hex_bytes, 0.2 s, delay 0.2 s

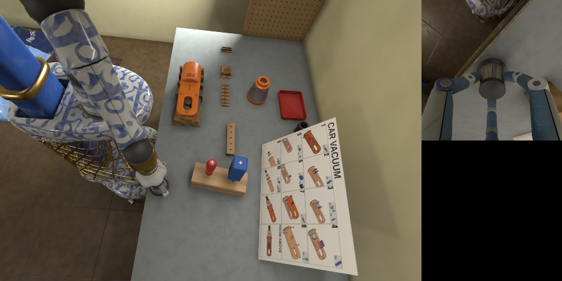R -119 754 192, 7 99 -9, 98 -5 19, 49, tips 0 -31 147, 29 16 146, -28 17 147. Base. Camera 1582, 8 90 44, 100 -8 0

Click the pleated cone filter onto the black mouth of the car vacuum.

800800800800800800D1B80086C7CA7667A57B78507D27BA800800800
